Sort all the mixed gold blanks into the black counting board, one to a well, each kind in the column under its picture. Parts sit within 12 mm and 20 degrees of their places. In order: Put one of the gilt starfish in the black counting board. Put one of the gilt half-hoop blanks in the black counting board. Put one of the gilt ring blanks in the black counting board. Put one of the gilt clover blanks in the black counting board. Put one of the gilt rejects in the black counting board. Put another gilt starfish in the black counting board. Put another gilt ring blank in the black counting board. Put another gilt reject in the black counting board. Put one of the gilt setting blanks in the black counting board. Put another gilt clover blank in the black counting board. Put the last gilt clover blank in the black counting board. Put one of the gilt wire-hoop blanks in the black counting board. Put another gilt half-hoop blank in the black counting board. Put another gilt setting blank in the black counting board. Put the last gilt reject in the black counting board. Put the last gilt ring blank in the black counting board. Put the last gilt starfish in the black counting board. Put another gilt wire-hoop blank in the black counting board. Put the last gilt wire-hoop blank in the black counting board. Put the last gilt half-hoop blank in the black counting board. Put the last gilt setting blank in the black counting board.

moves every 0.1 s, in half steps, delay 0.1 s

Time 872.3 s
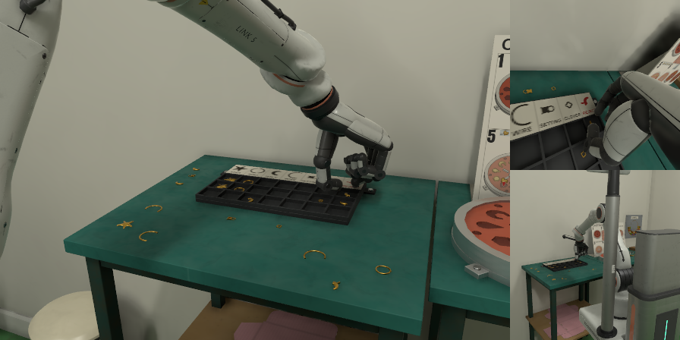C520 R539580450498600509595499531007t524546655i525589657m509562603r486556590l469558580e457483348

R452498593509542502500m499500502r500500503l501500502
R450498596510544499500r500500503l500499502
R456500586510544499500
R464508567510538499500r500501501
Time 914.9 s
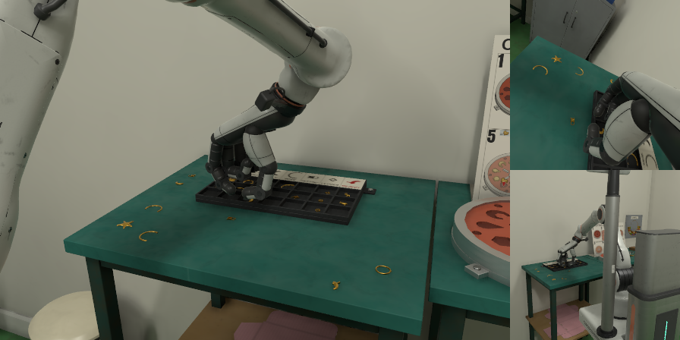C520 R489580436497600496414499552006t524547654i525587656m509562605r486557594l469556585e463485348

R489518480496446501500
R489520482496462501500
R493514487496478501500
R497504495496492501500
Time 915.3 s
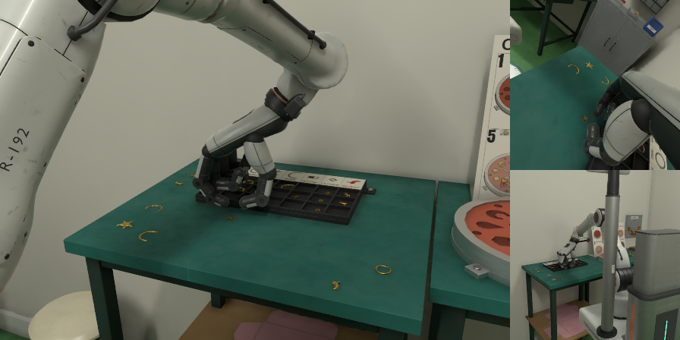C520 R486583432498600495402499519006t524547654i525587656m509562605r486557594l469556585e465489354

R499500498
hold
R499500496
R495504487500504500500
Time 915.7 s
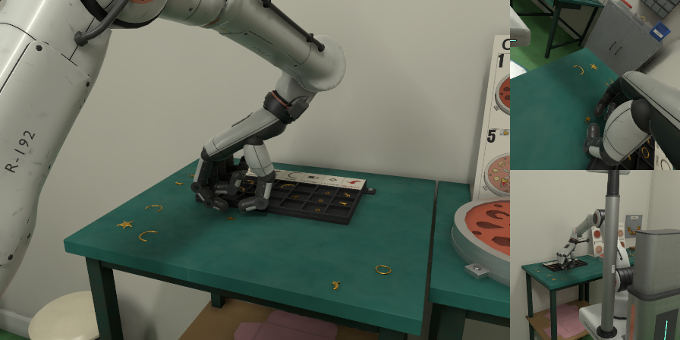C520 R486584431498600493402499517006t524547654i525587656m509562605r486557594l469556585e465489354

R492510477500508500500
R495512481
R498512492500502500500
hold
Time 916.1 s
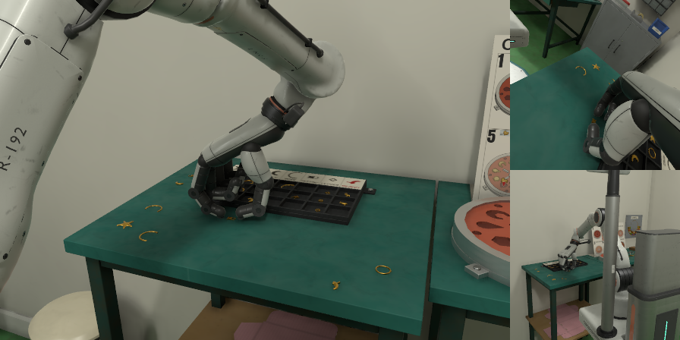C520 R485586428498600493402499521006t524547654i525587656m509562605r486557594l469556585e464487352

R499502498
Rt500500501i500500501
hold
Rt500502501i500498501
Rt500504500i500496500
Rt500504500i500495500
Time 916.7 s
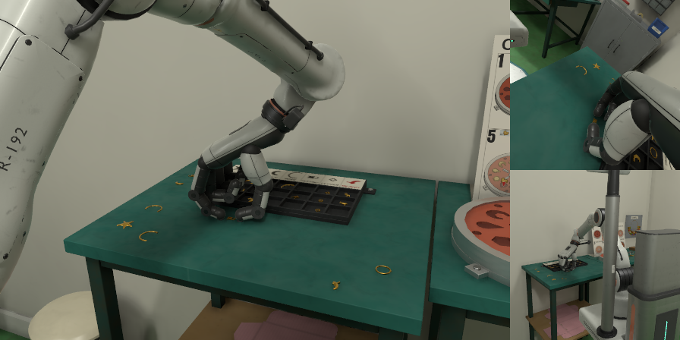C520 R485587428498600493402499521003t524549655i525585656m509562605r486557594l469556585e464487352

Rt500504500i500495500
Ri501496500
Rt500503500i501496500
Rt500499500i500499500
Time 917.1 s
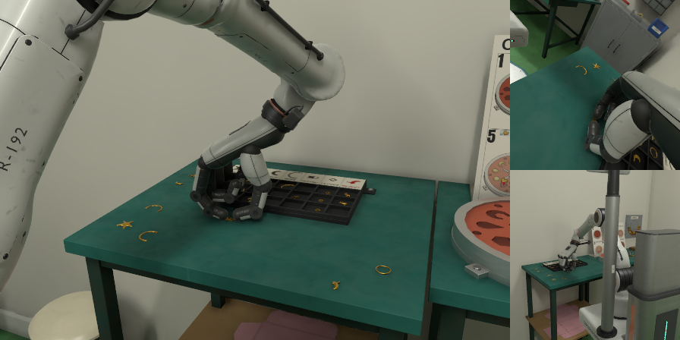C520 R485587429498600493402499521000t525552655i526582657m509562605r486557594l469556585e464487352

Rt500501498i500497498m500500497r500501497l501500498
Rt500503497i500496497m500500495r500500496l501501496
Rr500500496
Rt501505499i501496499m500500495r500500496l501501496
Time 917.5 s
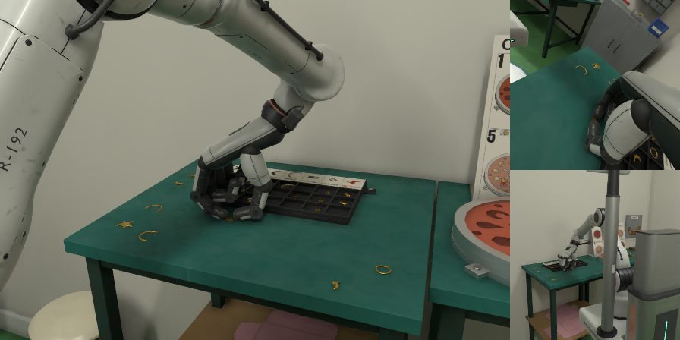C520 R485587428498600493402499521000t525551654i526581656m509562601r486557590l470556581e464487352

Rm500500496r500500496l501501497
Rm500500496r500501496l501501497
R499498498m500500496r500501496l500501497
R499492498i500495498m500500496r500501496l500501497
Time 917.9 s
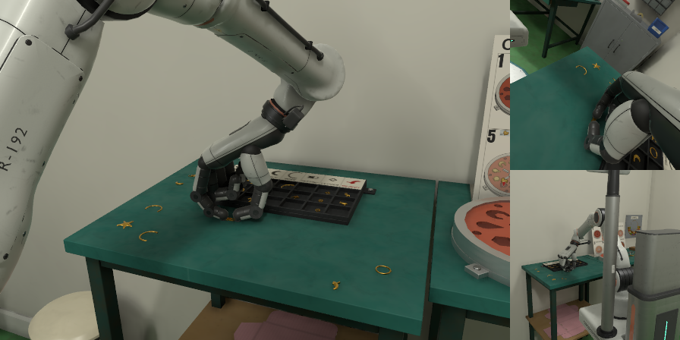C520 R485587429498600493402499521000t525552654i526581656m509562596r486558586l470557578e464487352

R499486498t500505498m500500496r500501496l500501497
R499488498t500504498m500501496r500501496l500501497
Rt500503499i500497499r499502498
R499498498t500502499m500501501r499501501l500499501
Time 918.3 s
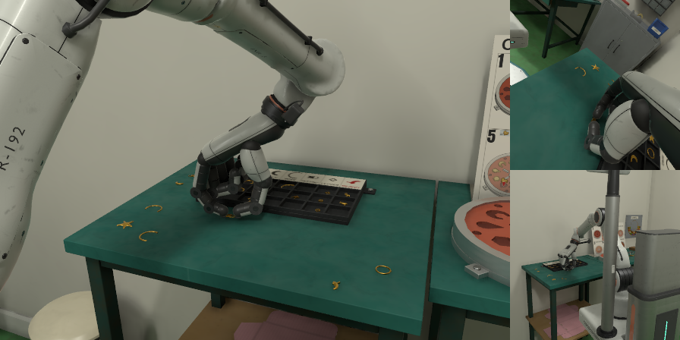C520 R485585428498600493402499521000t525552655i526581657m509563590r486559581l469559573e464487352

Rm500500504r499500503l501499503
R501496498500502500500r500500503l501499503
R517490494500510500500m500499503r500500502
R539484490500520500500
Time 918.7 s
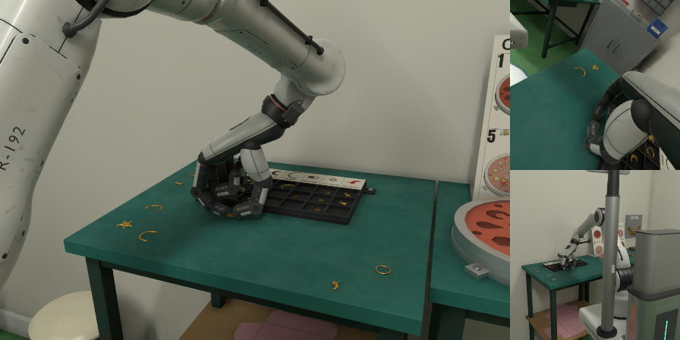C520 R487584428498600493403499524000t524551655i526581657m509562594r486559584l470558576e464487351

R565482487502532499500
R583484487502540499500t500503499
R586490496500542500500i501496498m500501500
R581496510500542500500t501504498m500501498r500501498l500500499
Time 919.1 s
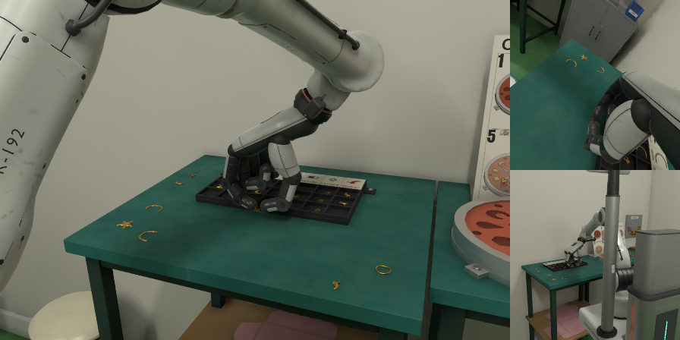C520 R503581427495600494413499550000t524551655i526581657m509562595r486559585l470558577e469487347

R558500524502542499500i501495498m500501497r500501497l500501498
R540498533501542498500t501505498m500501496r500501496l500501497
R523498533501536496500i501495497r500501497
R513498528503526497500m500501498l500501498
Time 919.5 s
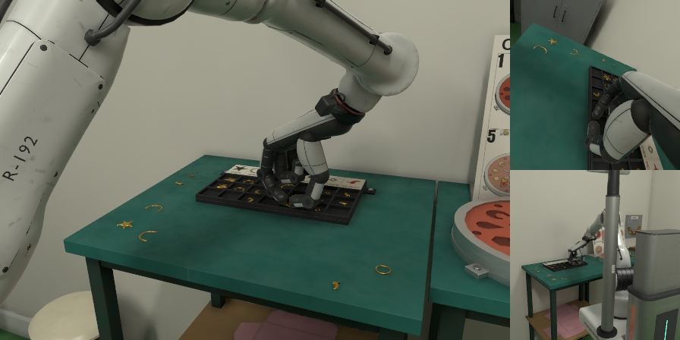C520 R512581432493600494430499571000t525551655i526581657m509563591r486560581l469559574e472488347

R504502515503514497500r500501498
R501508504
hold
R499502498t500504498i500497499
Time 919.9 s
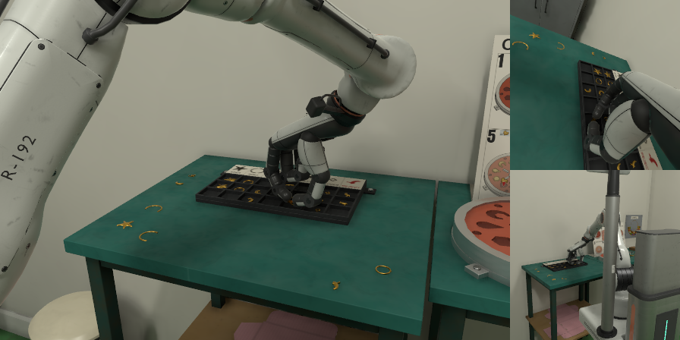C520 R513583435494600496437499577000t525551655i526580656m509564590r486561579l469560572e472488346

Rt500503498i500498499m500499502r499500502l501499502
Rm500499503r500499504l501498503
Rt500502499i500498499r500499502l501499502
Rt500501500i500499500m500501499r500500499l500501499
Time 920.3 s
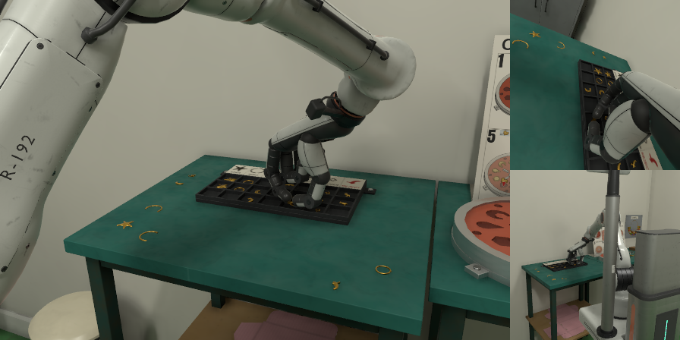C520 R513583435494600496437499577000t525551655i526581657m509563592r486560583l469558575e472488346

R498496501t500499501i500501500l500501498
Rt500498500m500501498r500501498
Rt500497500i500502500r500501498l500500499
Rt500496500i499505500m500500503r500499502l501498503
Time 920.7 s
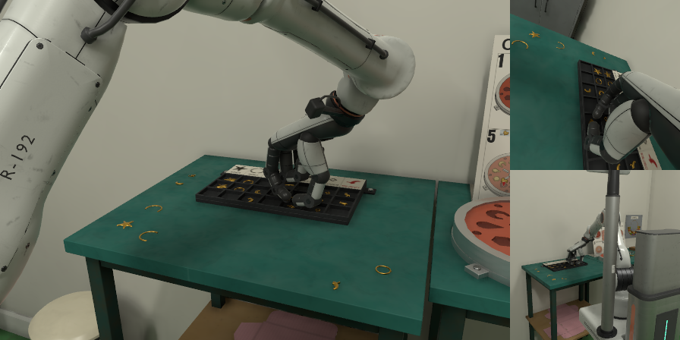C520 R513582435494600496436499577001t525550655i526582657m509564590r486560580l469559573e472488346

Rt500497500m500498510r500495505l501498504
Rm500497511r500497509l501497508
Rm500498507r500499506
Rm500499505r500499505l500500504
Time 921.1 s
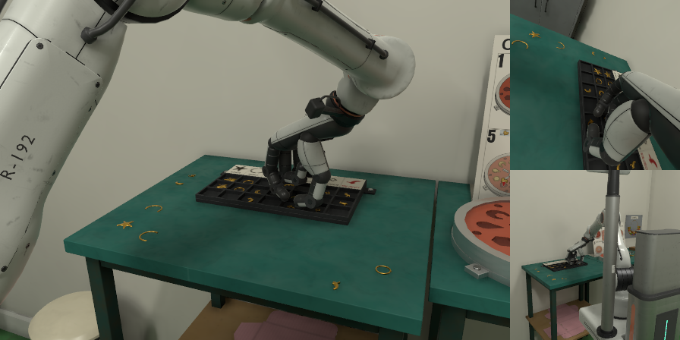C520 R513582435494600496436499577006t524547655i525587657m509561600r486557587l469556579e472488346

Rm500500503r500500503l501500502
Rm500501503r500500503l501500502
Rm500501502r500500503l501500502
Rr500500503l500500502
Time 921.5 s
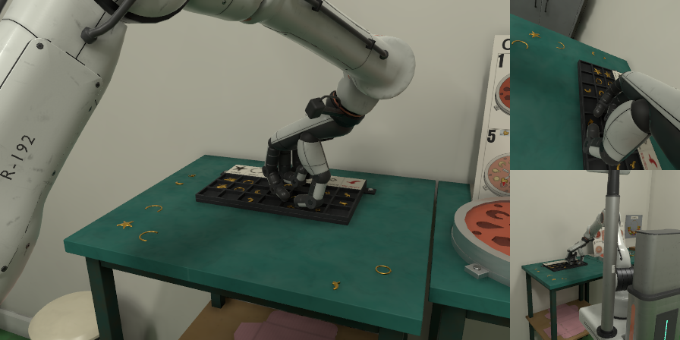C520 R513582435494600496436499577006t524547655i525587657m509561604r486557592l470556583e472488346

hold
Rr500501501
hold
R499496498t500503500i500497500
R499492498t500502499i500498499r500500499
R500486492500498500500t500504498i501496498m500500497r500501497l501500498
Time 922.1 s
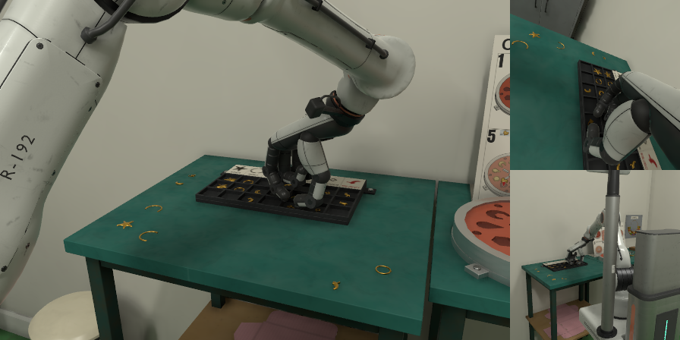C520 R513582435494600496436499577003t524548655i525585657m509562605r486557594l469556584e472488346

R506480466500492500500t500499500i500499500m499500501r499500500l501500500
R515478432500486500500t500501499i500497499m499500500r499500500l501500500
R523486397500482500500t500503499i500496499m500500496r500500496l500500497
R526496378500480500500t500500501i500499500m500501501r500500501l500500501
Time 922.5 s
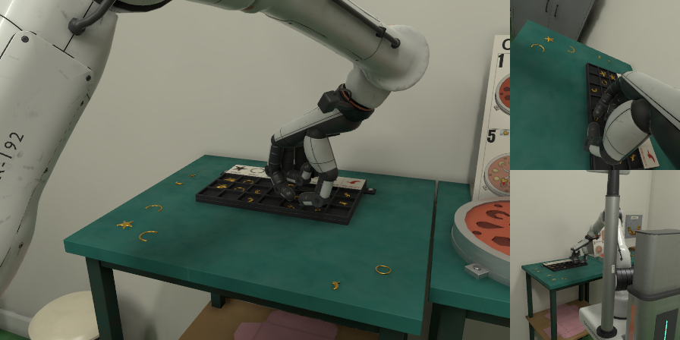C520 R516578422495600496430499571000t524550653i526583656m509561603r486557592l470556583e471485341

R527504367498480501500t500501500i500498500m500501501r500500501l500499500
R528510369497482503500t500499501i500502501m500500503r500500503l500500502
R527514375497482503500m500500502l500500501
R525516382494480502500
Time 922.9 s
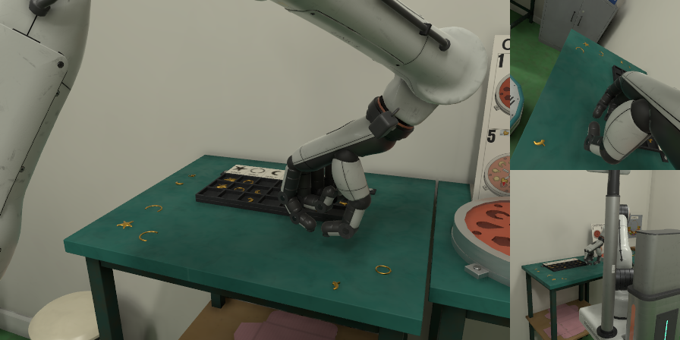C520 R522580395496600498421498561000t524550654i526583656m509561605r486557593l469556584e471481331

R519518404494480502500
R514518434496482501500l501500500
R506512466
R501504487494496502500
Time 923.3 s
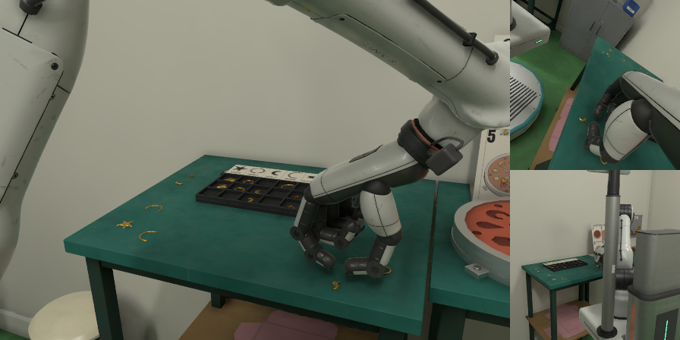C520 R525584380496600497414498551001t524550654i526584657m509562605r486557594l470556584e473482328

hold
hold
hold
hold
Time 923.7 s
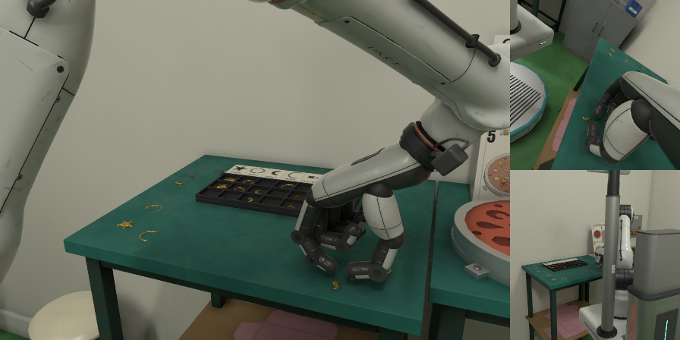C520 R525584379495600494414499551001t524550654i526584657m509562605r486557594l470556584e474482329

R489506490500504500500
R481512484499506498500
R486514487
R494510493502502499500
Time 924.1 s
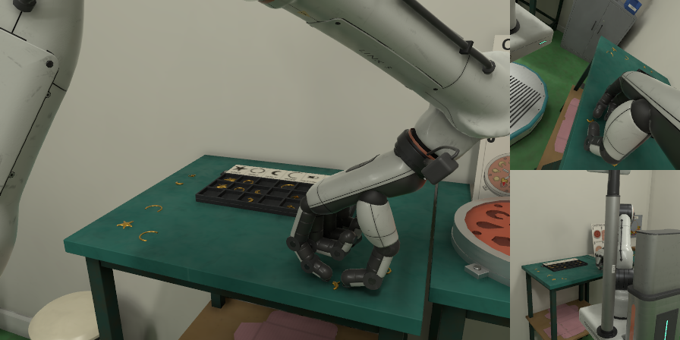C520 R523586377496600494415500553001t524550654i526584657m509562605r486557594l470556584e472481327

R499506498
hold
Ri499500501
Rt500499501
Rt500502501i500498501
Rt500504501i500496501
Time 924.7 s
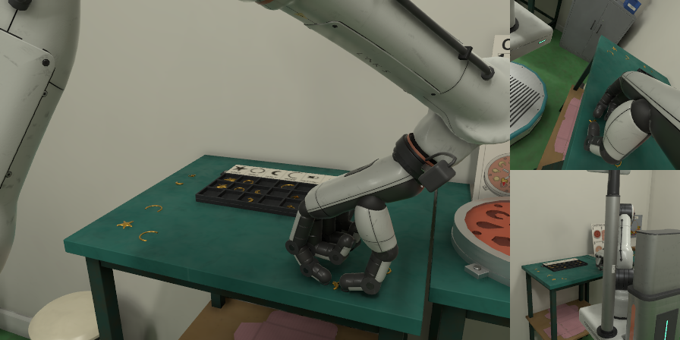C520 R523587377496600495416499553001t524550654i526583656m509562605r486557594l470556584e472481327

Rt500505500
Rt500504500i501495500
Rt500504500i501495500
hold
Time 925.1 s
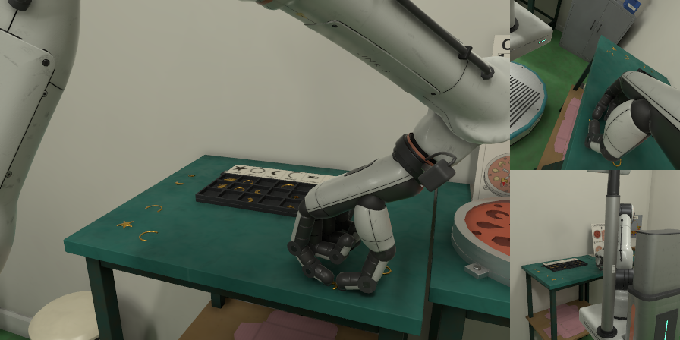C520 R523587377496600495416499553000t525556655i527577656m509562605r486557594l470556584e472481327

Rt500499500i499500500
Rt500501499i500498499m500500498r500500499l500500499
Rt500502498i500497498m500499495r500500496l501500496
hold
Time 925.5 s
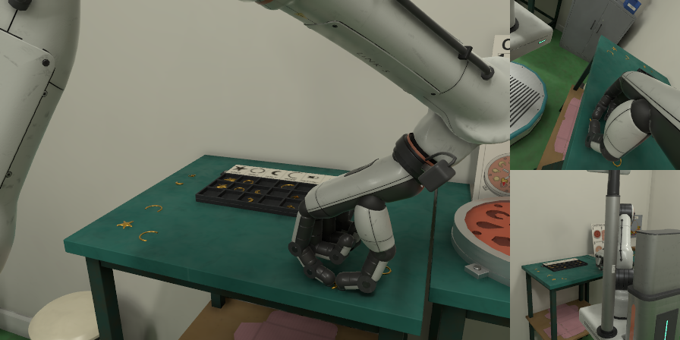C520 R523587377496600495416499553000t524555654i526577656m509562604r486557593l470556584e472481327

Rt500503499m500500495r500500496l501501496
Rm500500495r500500496l501501496
hold
R499498498m500500496r500501496l500501497
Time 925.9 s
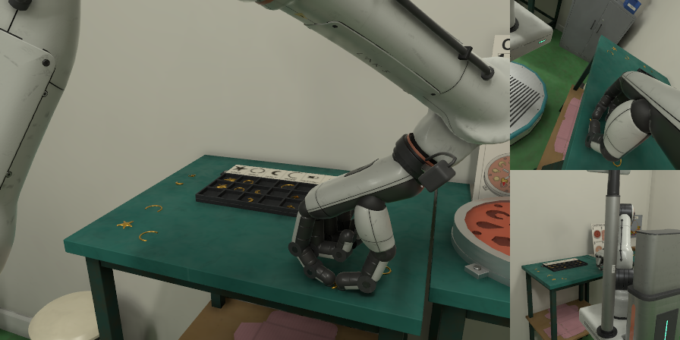C520 R523587377496600495416499553000t524556654i526577656m509561597r486557587l470557578e472481327

R498492499m500500496r500501496l500501497
R499488502500502500500
R500488516500510500500m500501497r499501498l500501498
R503492534500522500500
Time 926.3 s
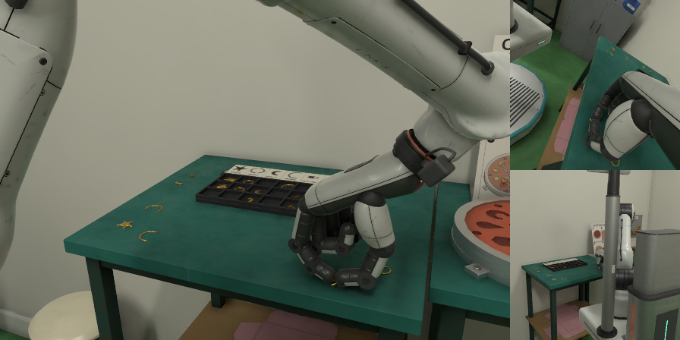C520 R523585378496600495416499555000t524556654i526577656m509561593r486558583l470558575e471480327

R506494556500532500500m500502499r499502499
R508494572500540500500
R508490587501544498500
R509486597503546497500
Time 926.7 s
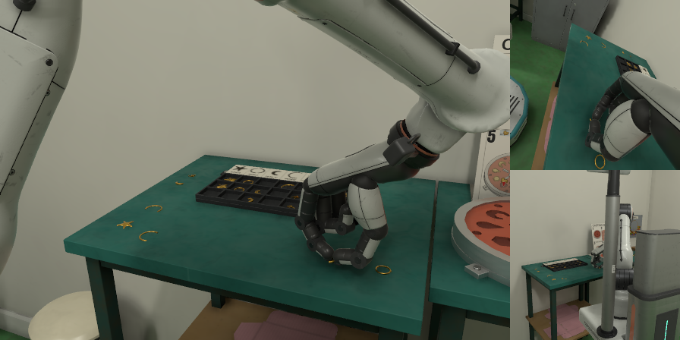C520 R525584391493600494433500574000t524556654i526577656m509563592r486559582l469559574e471481329

R511484598503546497500
R514484593503546497500
R513488583505546497500
R514492571505546497500
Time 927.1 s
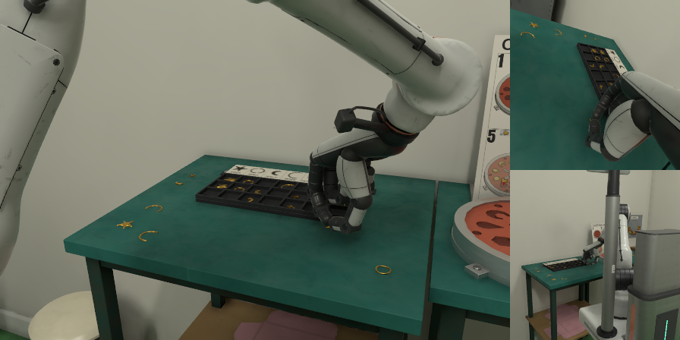C520 R528582414492600496466501594000t524556654i526577656m509563592r486559582l469559574e469481333

R517496556505546497500
R515496544505544495500
R512496532503538495500
R508498525503528497500
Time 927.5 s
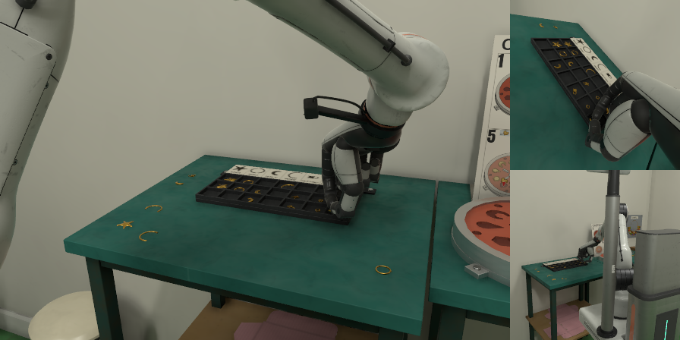C520 R531581424492600499494500600000t524556654i526577656m509563592r486559582l469559574e467480334

R505504513503514497500
R503510503
R499508498501502498500
hold
